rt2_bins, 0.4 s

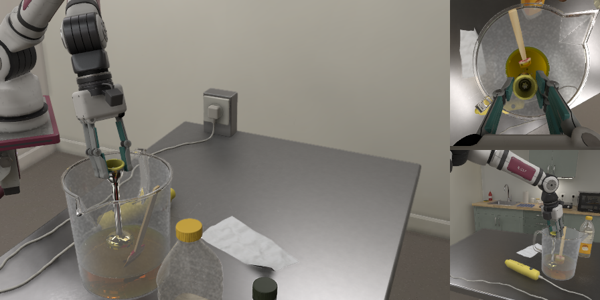R 389 -630 1109, 8 -33 -94, -96 -26 1, 40. Camera 256 -1548 1569, 33 84 -43, 93 -36 1

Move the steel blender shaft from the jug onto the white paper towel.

0 128 127 143 127 127 128 192
